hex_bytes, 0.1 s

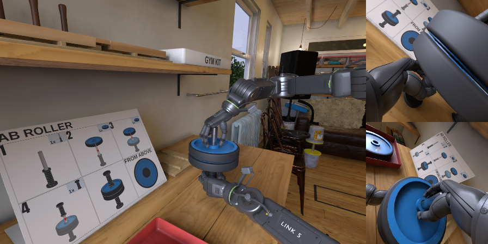R 109 215 602, -1 100 0, -99 -1 -14, 34, tips 13 15 105, 20 62 105, 5 62 106, -8 36 47, -18 35 43. L 108 326 602, 8 9 99, 99 -7 -8, 25, tips 13 -20 104, 21 -56 105, 5 -58 105, -9 -36 47, -18 -35 43. Base. Camera 1208, 0 23 97, 100 -2 0

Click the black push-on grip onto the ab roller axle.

80A8007F1800800800861800800800800800800800800800800800800800800800800800800800800800E03800800800800800800800800800800800800800800800800800800
